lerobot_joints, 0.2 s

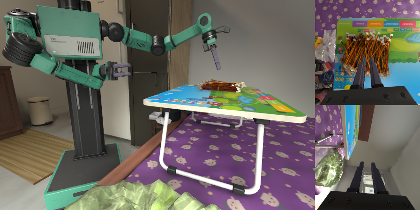R joints 61 -8 -126 96 -36 -96 -160, 351 213 835, 89 46 6, -9 4 100, 22. L joints -16 73 52 63 -126 90 8, 345 673 848, 22 28 -93, 79 -62 0, 11. Torso joints 610. Camera 962 119 835, -91 33 -23, 34 94 0
{"right_j1.pos": 61.4, "right_j2.pos": -8.4, "right_j3.pos": -126.5, "right_j4.pos": 96.4, "right_j5.pos": -36.5, "right_j6.pos": -95.7, "right_j7.pos": -160.4, "right_grip.pos": 27, "left_j1.pos": -16.4, "left_j2.pos": 73.0, "left_j3.pos": 52.0, "left_j4.pos": 62.9, "left_j5.pos": -125.5, "left_j6.pos": 90.4, "left_j7.pos": 7.9, "left_grip.pos": 14, "t1.pos": 609.9}

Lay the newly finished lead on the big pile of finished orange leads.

{"right_j1.pos": 61.4, "right_j2.pos": -8.4, "right_j3.pos": -126.5, "right_j4.pos": 96.4, "right_j5.pos": -36.5, "right_j6.pos": -95.7, "right_j7.pos": -160.4, "right_grip.pos": 27, "left_j1.pos": -19.4, "left_j2.pos": 68.9, "left_j3.pos": 61.4, "left_j4.pos": 72.9, "left_j5.pos": -129.4, "left_j6.pos": 96.4, "left_j7.pos": 9.4, "left_grip.pos": 14, "t1.pos": 609.9}
